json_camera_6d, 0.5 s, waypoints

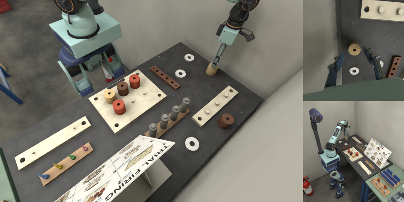R 329 -208 786, -2 54 84, -51 72 -47, 72. Base. Camera 628, 3 -54 -84
{"arm": {"position": [0.329, -0.208, 0.786], "rotation": [0.862, 0.435, -0.260, -0.507, 0.720, -0.474], "gripper": 0.072}, "base": [0.000, 0.000, 0.000]}

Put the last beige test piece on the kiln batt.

{"arm": {"position": [0.325, -0.185, 0.815], "rotation": [0.858, 0.441, -0.264, -0.514, 0.716, -0.472], "gripper": 0.072}, "base": [0.000, 0.000, 0.000]}
